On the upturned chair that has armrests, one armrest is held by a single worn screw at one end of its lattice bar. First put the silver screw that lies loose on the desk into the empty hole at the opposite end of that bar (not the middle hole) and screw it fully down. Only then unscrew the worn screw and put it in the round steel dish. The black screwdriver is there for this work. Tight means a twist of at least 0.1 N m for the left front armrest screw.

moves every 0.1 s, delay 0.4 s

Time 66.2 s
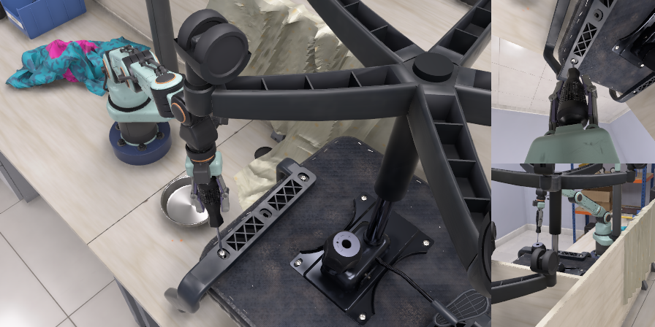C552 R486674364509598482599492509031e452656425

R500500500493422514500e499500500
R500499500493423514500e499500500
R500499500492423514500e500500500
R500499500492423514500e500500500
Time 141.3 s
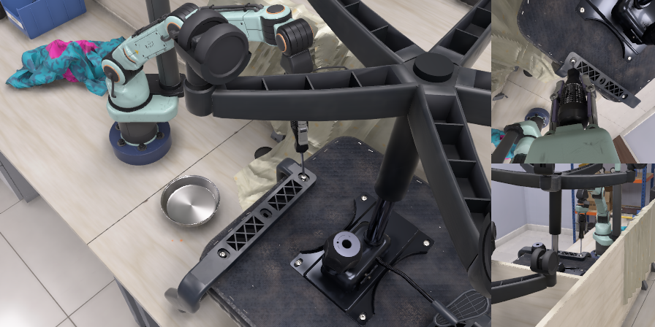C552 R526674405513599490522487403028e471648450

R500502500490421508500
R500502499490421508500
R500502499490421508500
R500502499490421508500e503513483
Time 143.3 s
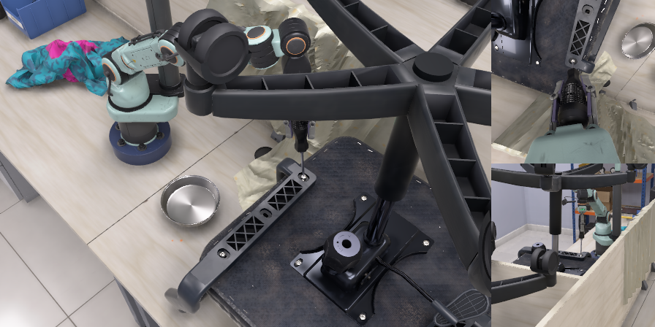C552 R525674405513599490401514508028e468652441

hold
hold
hold
R500498499
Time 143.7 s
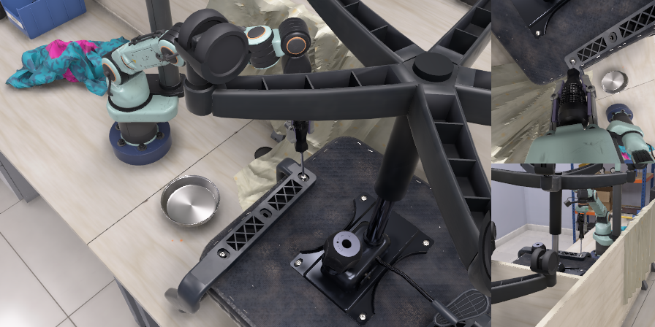C552 R525674405513599490418505444028e468652441

R500495499501504500500
R500495500504524498500e499494506
R500496501506548496500
R500498500508566494500
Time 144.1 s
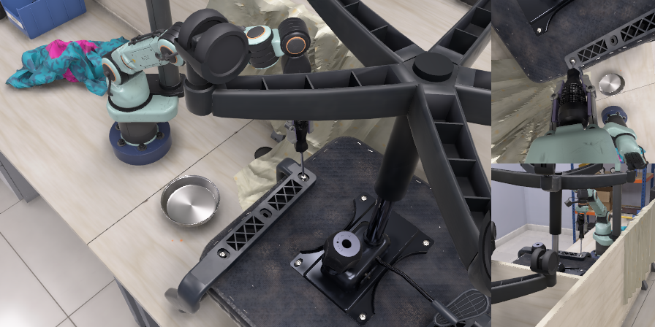C552 R525674405514599490419505442028e468652441

R500499500509574493500
R500499500510577492500
R499499500510577492500
R499499500510577492500
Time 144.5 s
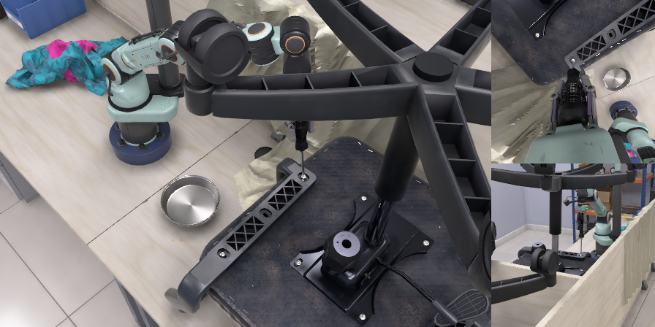C552 R526673405513599491409508460028e468651442

R499500500510577493500
R500500500510578493500
R500500500510578493500
R500500500510578493500
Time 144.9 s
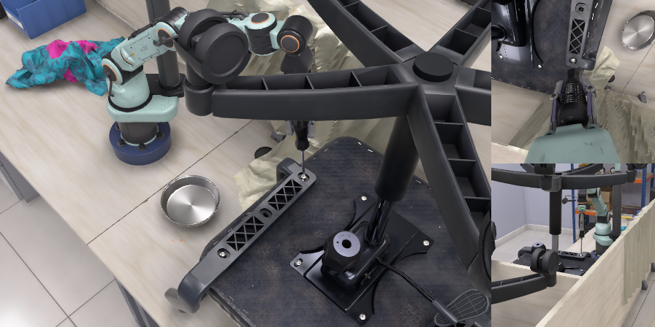C552 R526673405513599491416516551028e467646447

R500500500510577492500
R500500500510577492500
R500500500510577492500
R501499501511578492500e512513498
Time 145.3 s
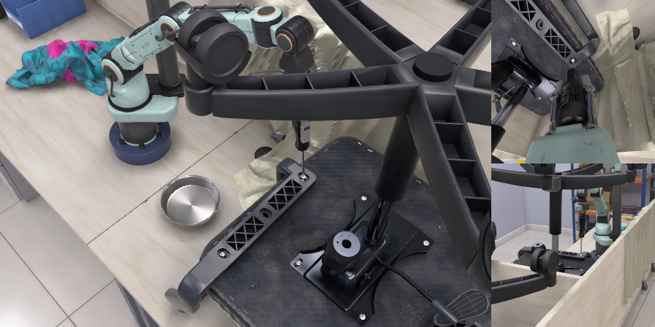C552 R525673405513599490486512598028e470647449

R501500501511578493500e508509498
R500500501511578493500e504504499
R500500500510577493500e501502500
R500499500510578492500e501501500
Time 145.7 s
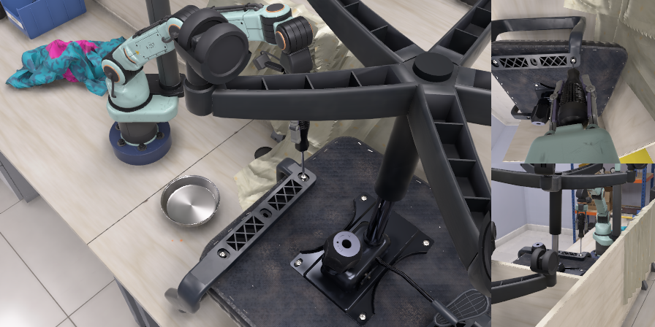C552 R525673405513599490567499575028e473651450

R500499500510578492500e501501500
R500500500510578492500e500499500
R500500500510578492500e499499500
R500500500510578492500e499499500
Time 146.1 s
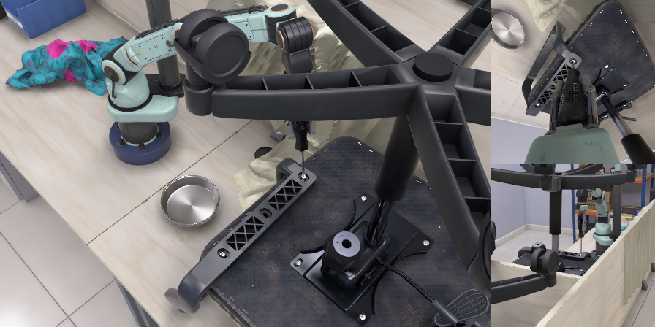C552 R525673405513599490599487497028e474652449

R500499500510578492500e500500500
R500499500510578493500e500501499
R500500500510574493500e501501499
R500500500507554495500e501501499
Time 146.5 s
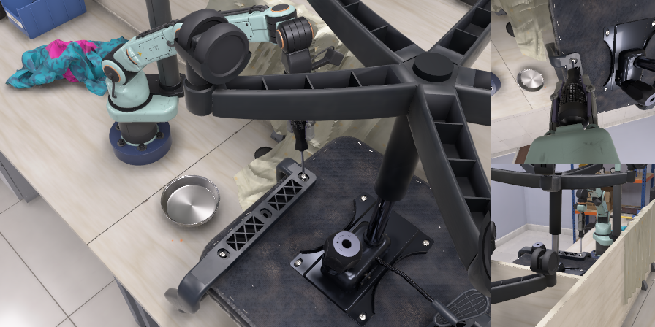C552 R525673405513599490560484422028e474652449

R500500500504531497500
hold
hold
hold
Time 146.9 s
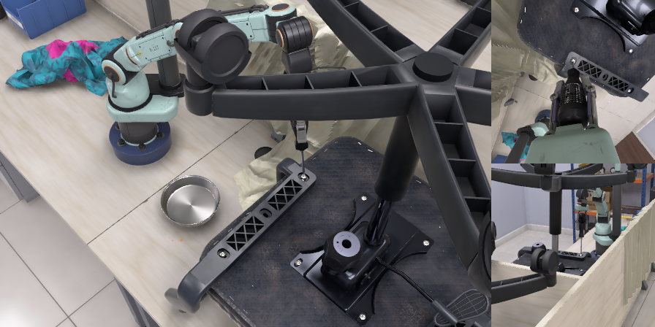C552 R525673405513599490480493402028e475652449

hold
R500503500
R500506499500497500500
R500506499497477502500
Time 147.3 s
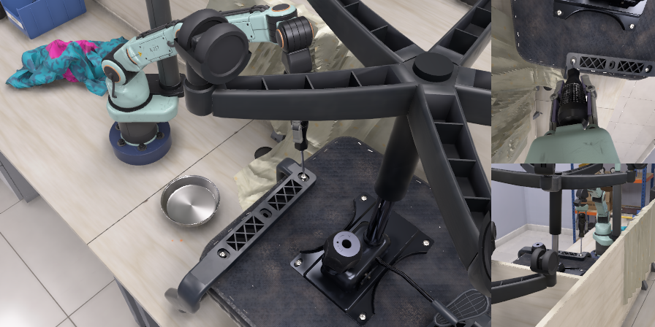C552 R526673405513599490463495407028e475652449

R499503500494453504500
R500502500492434506500
R500502500491426508500
R500502500490423508500
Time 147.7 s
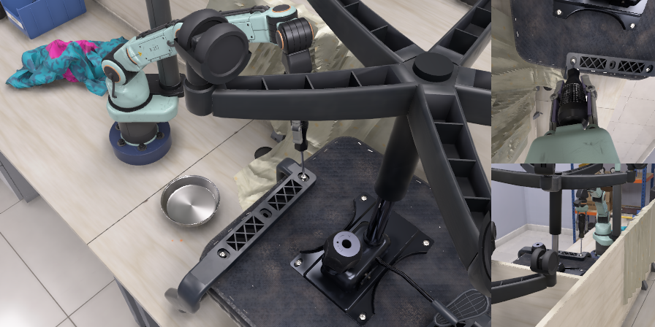C552 R526673405513599490464495407028e475652450

R500502500490422508500
R500502500490421508500
R500502500490421508500
R500502500490421508500
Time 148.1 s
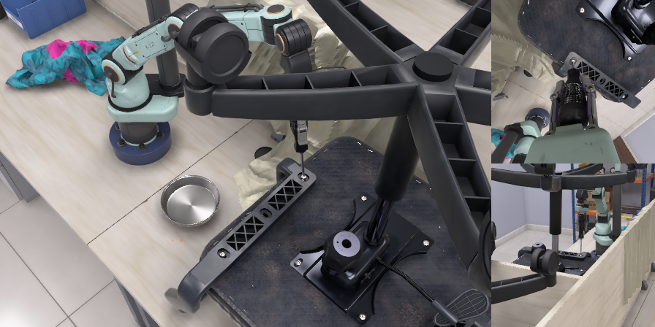C552 R525674405513599490522487403028e471648450

R500502500490422508500
R500501500490422508500
R500501500490422508500
R500501500490421508500
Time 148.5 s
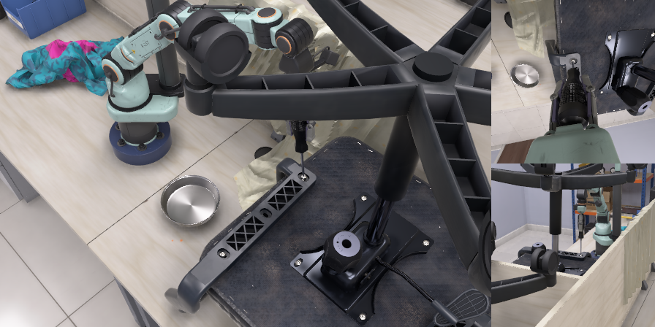C552 R525674405513599490593484466028e467646448

R499501500490421508500e503514483
R499502499490421508500
R499501499490422507500e504514487
R499501499490422508500e503508492
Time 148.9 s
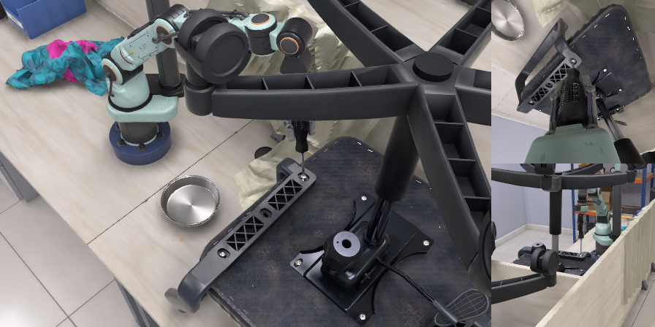C552 R526674405513599490591492540028e467647446

R500501499490422508500e501504497
R500501500490422508500e501502499
R500501500490422508500e501501499
R500501500490422508500e501501499
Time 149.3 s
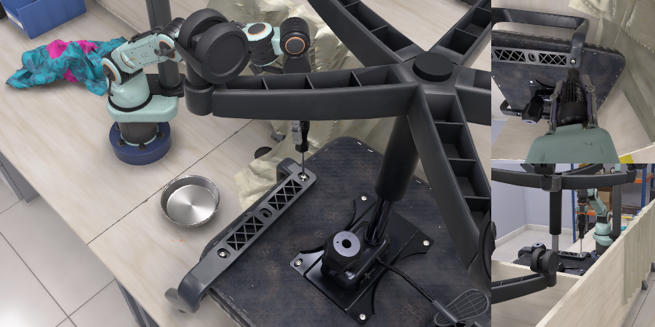C552 R525674405513599490527506596028e468651441

R500501500490422508500e500501499
R500501500490422508500e500501500
R500501500490422508500e500500500
R500501500490422508500e500501499
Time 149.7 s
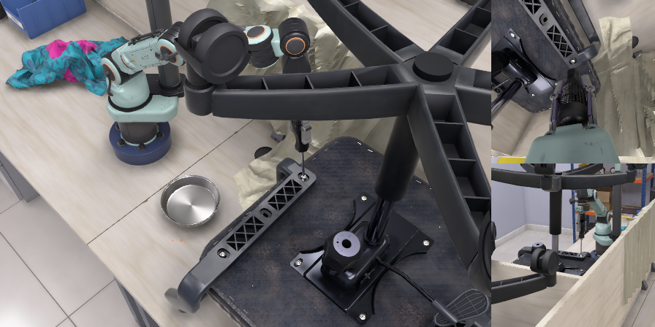C552 R525674405513599490436516575028e468652441

R500501500490426507500e500500500
R500501500493446505500
hold
hold
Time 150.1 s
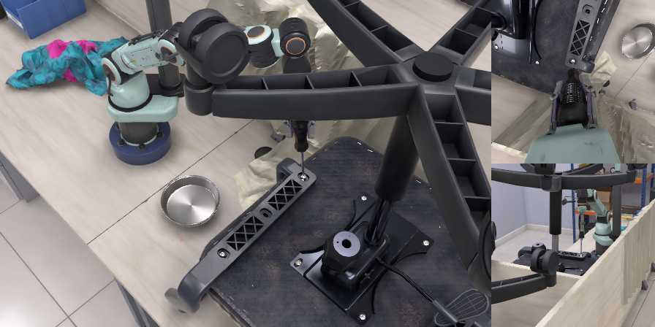C552 R525674405513599490401514508028e468652441

hold
hold
hold
R498498501499502498500
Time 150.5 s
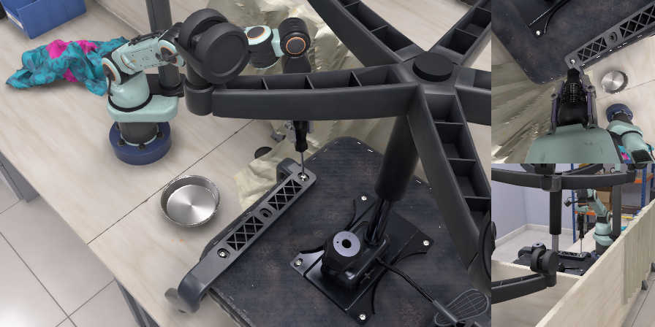C552 R525674405514599490417506445028e468652440

R496495503499508496500
R494494505502525491500
R492496507505542487500e476464528
R492498507508556484500e476462538
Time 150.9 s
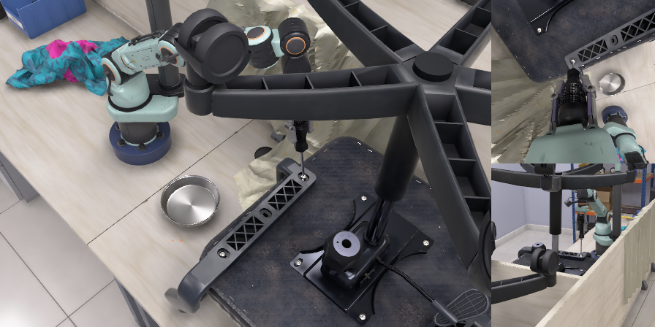C552 R525674405514599490419506442028e468652441

R492499507510562483500
R494499505511565483500
R496500505512565483500
R501500505514565484500
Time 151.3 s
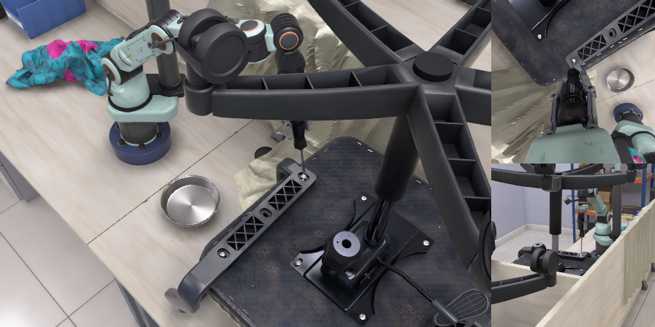C552 R524673407519597488409512460028e464646444

R505500505516564484500
R509500506518563485500
R512501506519563485500
R515501506520563485500
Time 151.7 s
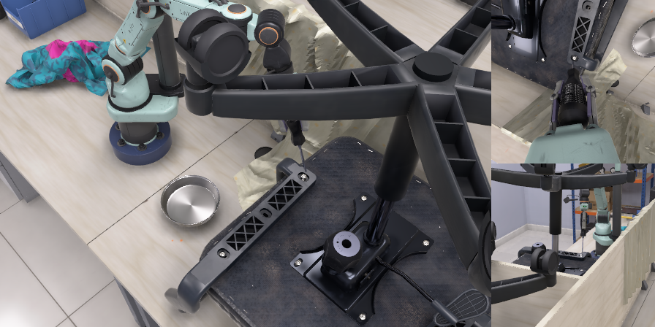C552 R522673409527595483410531530028e458636457

R517501506521563485500
R518501506521563485500
R518501506521563485500
R519502506520563486500
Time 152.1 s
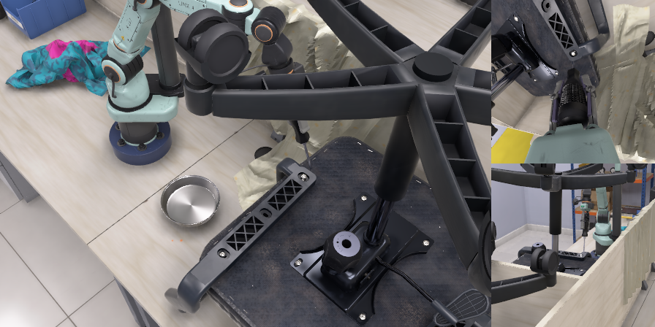C552 R525673411530593480467530589028e456634460

R520502506520563486500
R521503507520563487500
R522503507520563487500
R523504507521563487500
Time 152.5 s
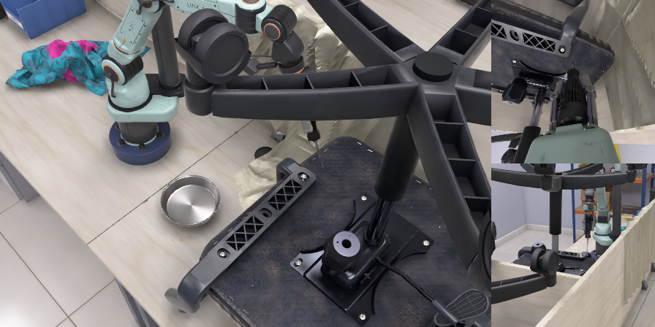C552 R531673412532593480537507593028e458636458

R524504508520563487500
R525505508520564488500
R524505508520562489500
R522508507518555490500
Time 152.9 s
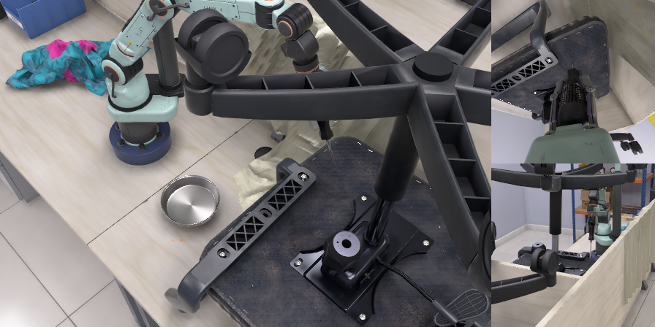C552 R538674414531593478587482545028e466640458

R518511506514544491500
R512513504509529494500
R506512502
R502509501
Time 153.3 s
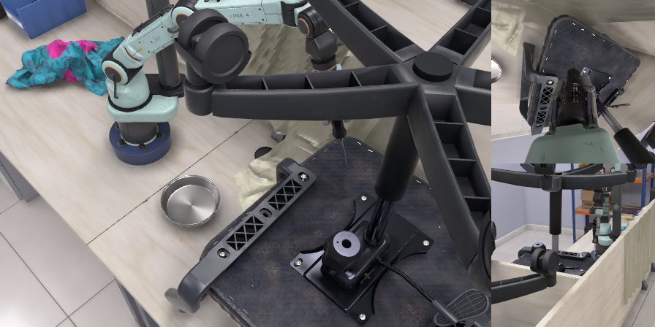C552 R545676416528594479591467474028e479652458

hold
hold
R500500500
hold
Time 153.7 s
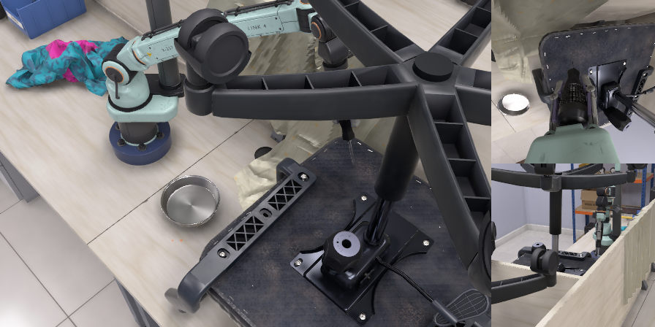C552 R549679418527594479575466444028e483657458

hold
hold
R500500500500500501510
hold
hold
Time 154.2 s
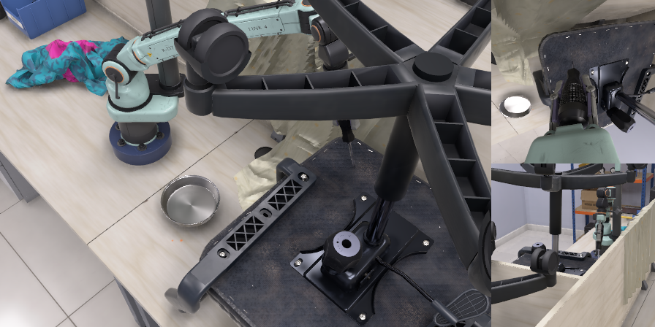C552 R549681418527594479574466443028e483657458

R500500501
R499496502
R497491502500500500492
R496487503
R496486503
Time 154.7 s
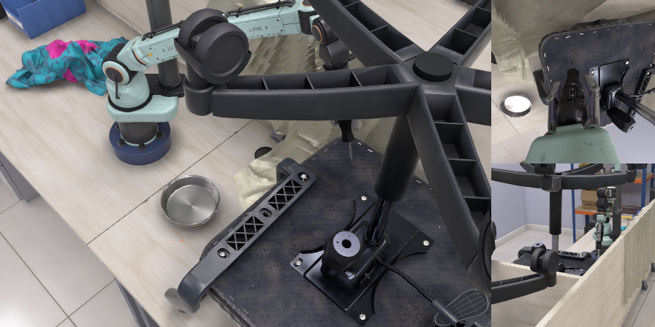C552 R549681418527594479575466443039e483657458

R497490503
R498494501
hold
hold
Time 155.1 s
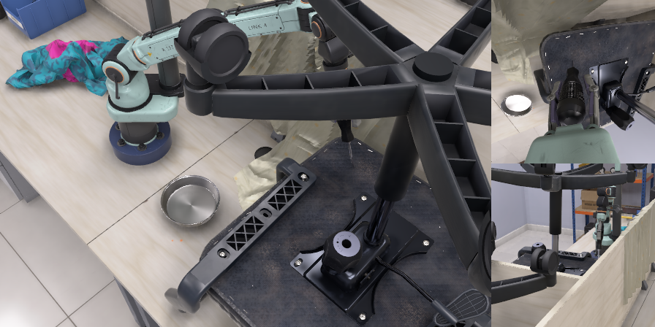C552 R548678419527594479575466443031e483657458

hold
hold
hold
hold
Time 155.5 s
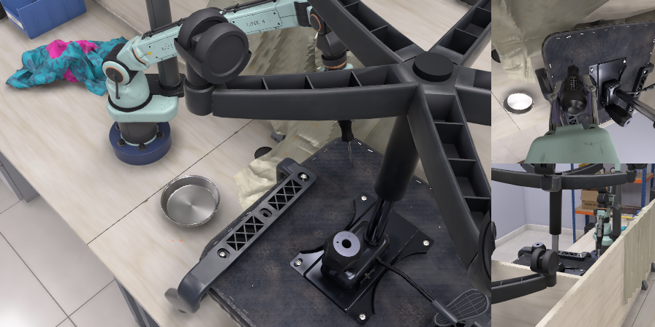C552 R548676419527594479575466443031e483656458

R500500500500500500497
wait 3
R500500500500500500497
hold
hold
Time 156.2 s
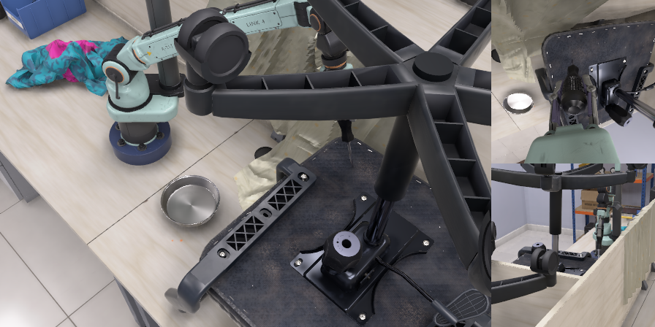C552 R548676419527594479575466443030e483656458

R497501495502500499500
R494503488504499498500
R488506478506498496500
R485509471508497496500
R482512466509496496500
R482515465509496496500
R483518465508497497500
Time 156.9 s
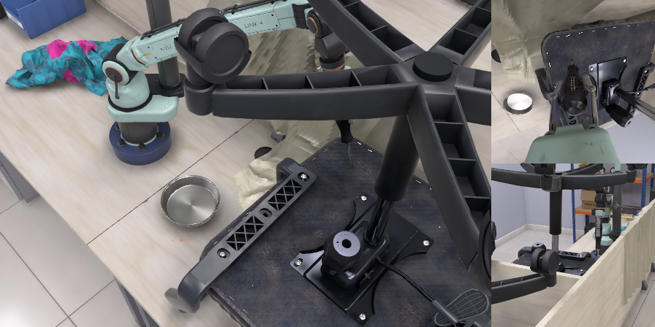C552 R546676416529594483575467442030e481655456

R484519465506498498500
R486522466
R487525467502500501500
R489528470500501503500
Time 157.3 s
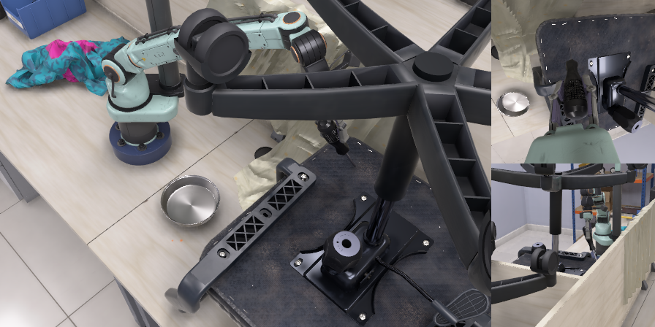C552 R541680407533594492575469442030e477655449

R492530471498501504500
R494533473495502506500
R497534475493503507500
R498532478492503508500
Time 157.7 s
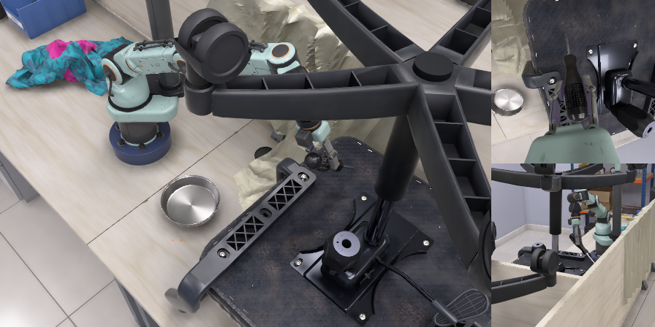C552 R536688395533594497576471442030e475660439

R500528481493503508500
R500522485493502507500
R501516488495502506500
R500510492
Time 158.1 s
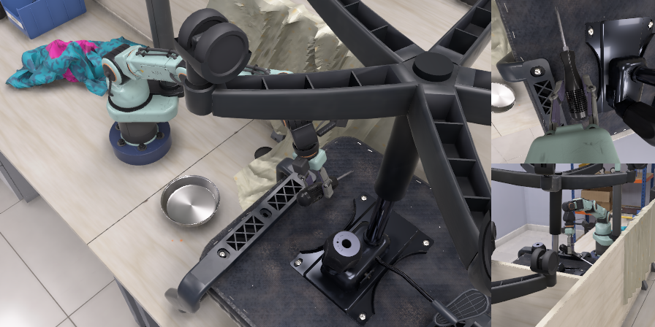C552 R535699386526596490576473441030e477666437

hold
hold
R500500500499500500500
hold
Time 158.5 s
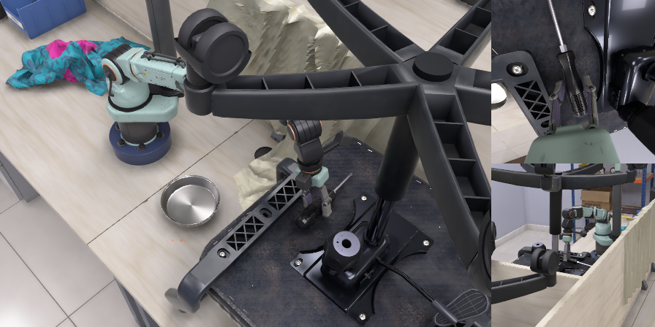C552 R535705382519597484577475441030e479673435

hold
hold
hold
R500500500500500500512
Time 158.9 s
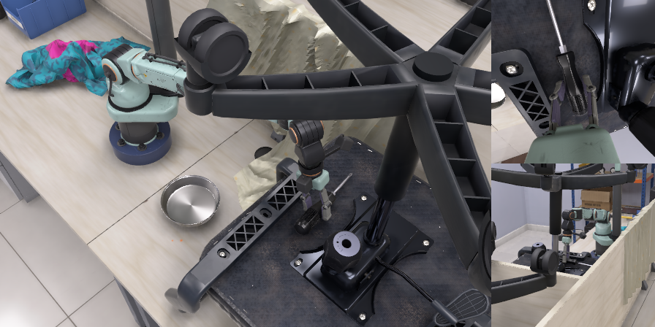C552 R535705381519597483577475441030e479674435

hold
hold
hold
hold
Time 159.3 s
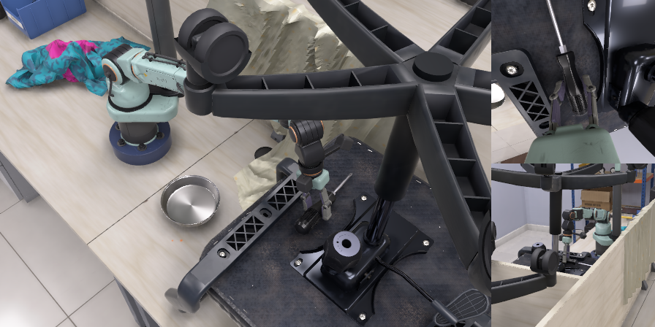C552 R535705382519597483577475441030e480673436

hold
hold
R498491502
R496481504501502499500
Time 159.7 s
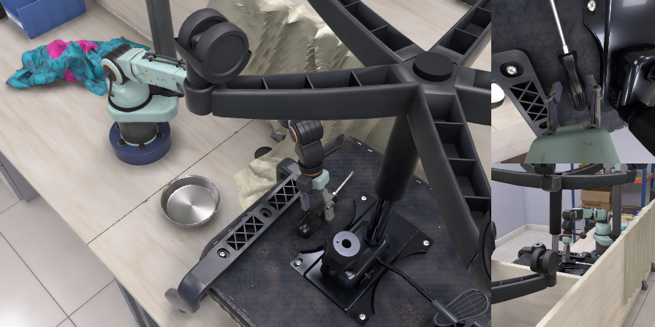C552 R535705381519597483577475441042e479673436

R493472512504513494500e488465509
R490469520508526489500e478449512
R488476526510535486500e466442509
R487484529511539485500e454448501
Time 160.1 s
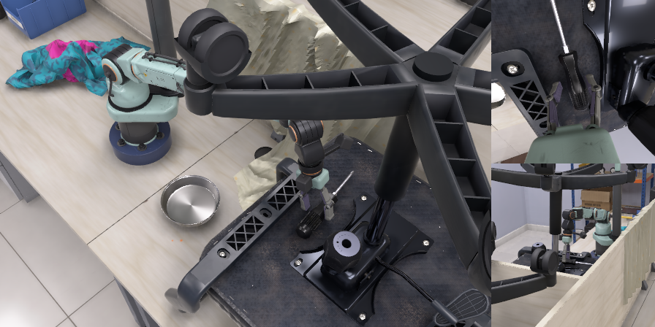C552 R534704382519597483577475441042e479673436

R487491530512541485500e444454493
R488491533512544483500e438462489
R489491535513547481500e438471488
R490491536514549479500
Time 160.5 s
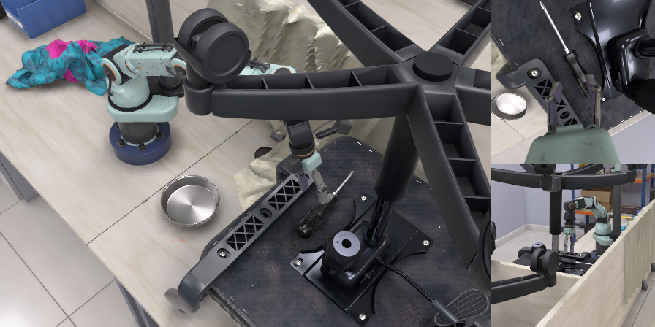C552 R531696388528595485549473417042e470656438

R491493533513547474500
R493497527510540467500
R497503518504528458500
R502507507496512451500
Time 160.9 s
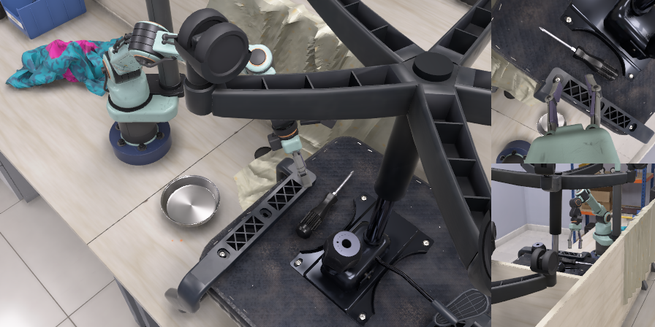C552 R527694397536591482503479402042e455647435

R506510501488499447500
R507511498483492447500
R505511497482491451500
R501510496485494460500
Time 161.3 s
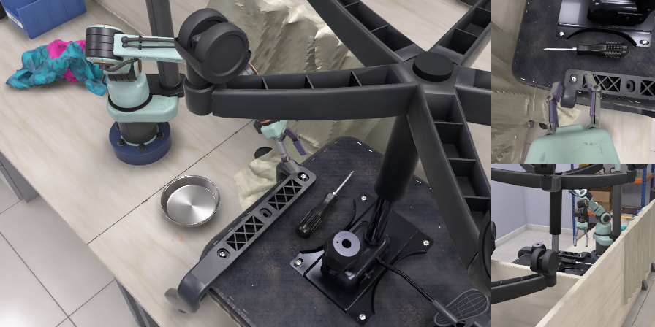C552 R525694404558576470459495409042e436644430

R498509495489497472500
R498507496493499484500
R499505498
hold
